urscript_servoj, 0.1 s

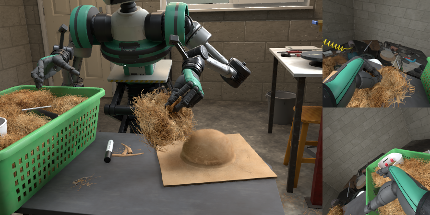R joints 19 16 -10 141 7 -59 87, 563 -108 251, 59 74 -32, 79 -61 5, 96, tips 15 -12 123, 21 106 124, 4 106 125, -13 107 122, -28 104 102. L joints 28 50 -6 122 31 -58 86, 625 255 178, 48 -56 -68, -79 -61 -7, 0, tips 18 -45 125, 25 -48 125, 6 -52 127, -10 -43 56, -22 -42 51. Torso joints 91. Camera 1459 401 445, -93 -19 -30, -19 98 -3
servoj([0.3400, 0.2778, -0.1756, 2.4603, 0.1189, -1.0354, 1.5261]) # right
rq_move(0) # right
set_thumb([0.015, -0.012, 0.123]) # right
set_index([0.021, 0.106, 0.124]) # right
set_middle([0.004, 0.106, 0.125]) # right
set_ring([-0.013, 0.107, 0.122]) # right
set_little([-0.028, 0.104, 0.102]) # right
servoj([0.4937, 0.8733, -0.1052, 2.1359, 0.5371, -1.0168, 1.4944]) # left
rq_move(255) # left
set_thumb([0.018, -0.045, 0.125]) # left
set_index([0.025, -0.048, 0.125]) # left
set_middle([0.006, -0.052, 0.127]) # left
set_ring([-0.010, -0.043, 0.056]) # left
set_little([-0.022, -0.042, 0.051]) # left
set_torso([0.091])

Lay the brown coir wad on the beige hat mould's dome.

servoj([0.3399, 0.2770, -0.1767, 2.4602, 0.1167, -1.0360, 1.5266]) # right
servoj([0.2871, 0.9137, 0.0937, 2.2410, 0.4833, -1.0763, 1.5905]) # left
set_thumb([0.022, -0.089, 0.097]) # left
set_index([0.016, -0.027, 0.113]) # left
set_middle([0.004, -0.027, 0.110]) # left
set_ring([-0.010, -0.044, 0.055]) # left
set_little([-0.021, -0.041, 0.051]) # left
